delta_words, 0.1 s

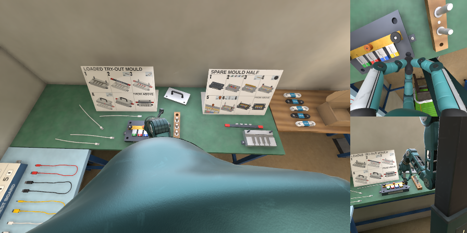R -102 718 262, 1 100 -1, 61 -1 -79, 11, tips 0 -13 150, 12 7 150, -12 7 150. Base. Camera 821, 0 89 46, 100 0 0

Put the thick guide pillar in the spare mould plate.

R down 14 tipaway 0 close 1t500520488i472484479m527485479 B500500500
